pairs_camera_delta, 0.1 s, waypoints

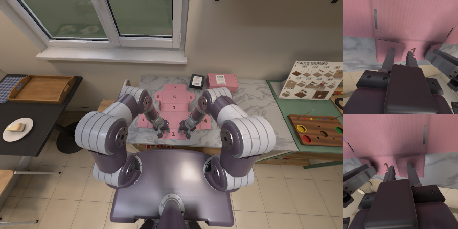R 74 122 881, -30 48 82, 95 18 25, 35. L -41 120 881, 31 50 81, 95 -14 -28, 35. Base. Camera 855, 0 -50 -86

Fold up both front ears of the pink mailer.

R: position x=+31 y=-25 z=-36 grip=+4 | L: position x=-31 y=-26 z=-34 rotation rx=+0.1 ry=-0.3 rz=+0.0 grip=+6 | base forward=+0 left=+0 turn_left=+0.0
